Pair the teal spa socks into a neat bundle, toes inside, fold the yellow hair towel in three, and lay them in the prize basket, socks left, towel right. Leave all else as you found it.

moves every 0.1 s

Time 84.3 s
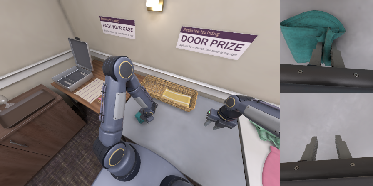C548 R604639304500600500587500451036e591542237 L509678337489598517558520421017e480551323

L499502499499500500492
L499502499499500500492
hold
L499502499500500500494
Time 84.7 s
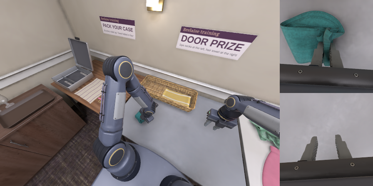C548 R604639304500600500587500451036e591542237 L509678337488598516558520421012e480551323

L499502499500500500494
L499502499499500500495
L498502499499500500495
L498502499500500500495
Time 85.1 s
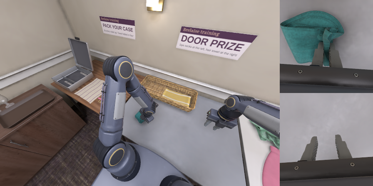C548 R604639304500600500587500451036e591542237 L509678337488598516558520421010e480551323

hold
hold
hold
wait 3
L499489501
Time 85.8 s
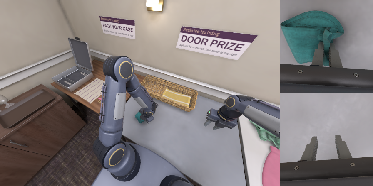C548 R604639304500600500587500451036e591542237 L509678337488598517558521421010e480551323

L500475504
L501463509
L502456515
L504453523499499499500
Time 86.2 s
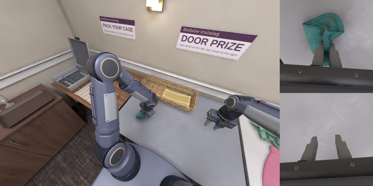C548 R604639304500600500587500451036e591542237 L509665340488598516558520421010e469546317

L505455530499497499500
L506460536500495500500
L508464541500494500500
L508468545500493499500
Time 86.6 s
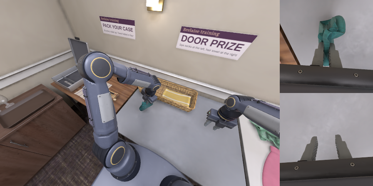C548 R604639304500600500587500451036e591542237 L513646358488598514564518425010e464544315

L508472547500492498500
L509477550500492498500
L509484551501492499500e514517525
L509492553501492499500
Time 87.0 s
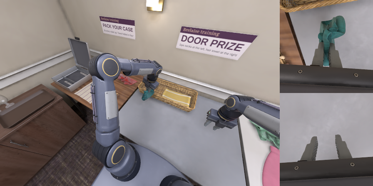C548 R604639304500600500587500451036e591542237 L516638376489599512571516432010e468549322

L510498555502492498500
L510502555502492497500
L510504554503493497500
L510506555503493497500
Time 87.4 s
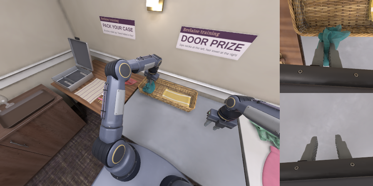C548 R604639304500600500587500451036e591542237 L521639403491599513580515441010e476561334

L510507554503493498500
L509509547503494498500
L508511540503495498500
L506515533503495498500
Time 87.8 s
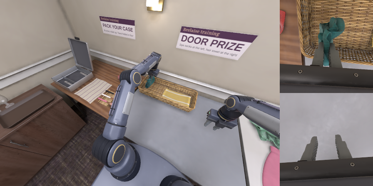C548 R604639304500600500587500451036e591542236 L525643421493599514585514448010e488580344

L504528522503496499500
L503540510503498501500
L504543501503499503500
L508541496504500505500
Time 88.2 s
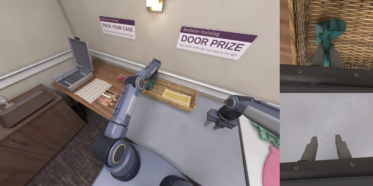C548 R604639304500600500587500451036e591542236 L526658426491598517586517451010e493592348

L516534490505500507500
L522527486505499508500
L522520486504499506500
L520516487503500504500
